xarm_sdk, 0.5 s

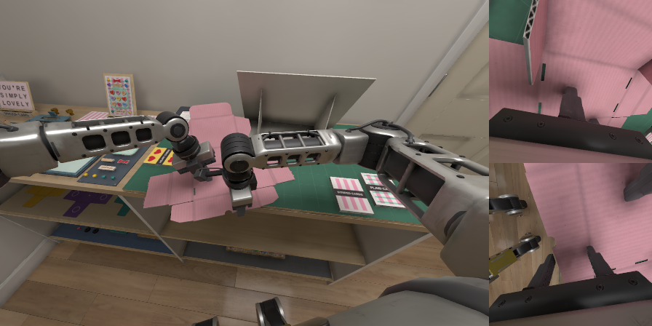R 371 -61 21, 11 0 -99, 99 -2 11, 61. L 483 15 24, 1 -26 -97, -2 -96 26, 0. Base. Head -14 45. Camera 116 -19 436, 69 -17 -70, -24 -97 0
right.set_servo_cartesian([370.9, -61.4, 21.1, 173.8, 0.1, 89.1])
right.set_gripper_position(470)
left.set_servo_cartesian([483.2, 15.1, 23.8, 164.8, -0.6, -0.9])
left.set_gripper_position(0)
base.move(0.0, 0.0, 0.0)
head.move(-13.6, 45.0)

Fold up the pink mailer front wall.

right.set_servo_cartesian([384.5, -61.2, 32.2, 173.8, -0.1, 89.0])
right.set_gripper_position(462)
left.set_servo_cartesian([479.1, 14.9, 4.9, 165.3, -0.1, -1.0])
base.move(0.1, -0.1, 0.0)
head.move(-13.5, 45.0)
